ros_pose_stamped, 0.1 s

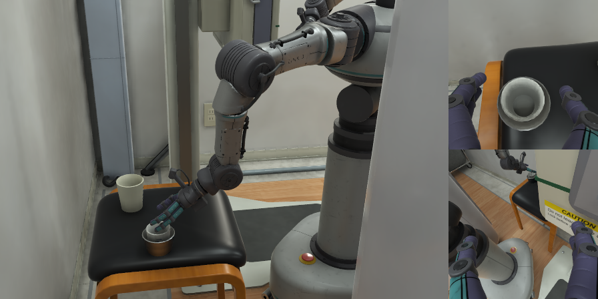R 236 -77 799, -10 86 -50, 99 5 -13, 83, tips 0 -50 96, 8 49 97, -8 49 97. L 232 508 553, 61 54 -58, 60 -79 -10, 71, tips 0 41 96, 8 -39 97, -8 -45 97. Camera -355 1100 1098, 52 -74 -43, -81 -58 1
right_pose: {position: {x: 0.2364, y: -0.0767, z: 0.7986}, orientation: {x: -0.620, y: -0.605, z: -0.304, w: 0.397}}
right_gripper: {position: 0.0832}
right_thumb: {thumb_x: 0.0000, thumb_y: -0.0498, thumb_z: 0.0961}
right_index: {index_x: 0.0076, index_y: 0.0490, index_z: 0.0969}
right_middle: {middle_x: -0.0076, middle_y: 0.0490, middle_z: 0.0969}
left_pose: {position: {x: 0.2316, y: 0.5076, z: 0.5530}, orientation: {x: -0.851, y: -0.262, z: -0.415, w: 0.188}}
left_gripper: {position: 0.0711}
left_thumb: {thumb_x: 0.0000, thumb_y: 0.0406, thumb_z: 0.0963}
left_index: {index_x: 0.0076, index_y: -0.0388, index_z: 0.0967}
left_middle: {middle_x: -0.0076, middle_y: -0.0447, middle_z: 0.0970}

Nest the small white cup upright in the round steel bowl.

right_pose: {position: {x: 0.2360, y: -0.0766, z: 0.7991}, orientation: {x: -0.620, y: -0.605, z: -0.304, w: 0.397}}
left_pose: {position: {x: 0.2261, y: 0.4999, z: 0.5757}, orientation: {x: -0.851, y: -0.262, z: -0.415, w: 0.187}}
left_gripper: {position: 0.0832}
left_thumb: {thumb_x: 0.0000, thumb_y: 0.0490, thumb_z: 0.0963}
left_index: {index_x: 0.0076, index_y: -0.0482, index_z: 0.0966}
left_middle: {middle_x: -0.0076, middle_y: -0.0494, middle_z: 0.0970}
